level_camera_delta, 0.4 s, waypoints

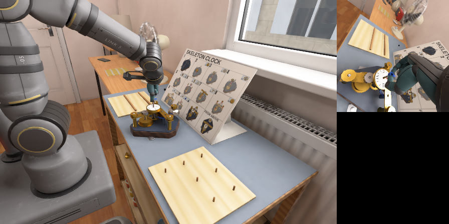R -55 300 616, 0 100 0, 8 0 100, 3, tips 15 27 90, 15 48 92, 5 37 58. Base. Camera 428, 0 50 87, 100 -1 0

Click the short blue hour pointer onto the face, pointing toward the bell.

R501504501500500500497t500503499i500498499m500500500 B500500500
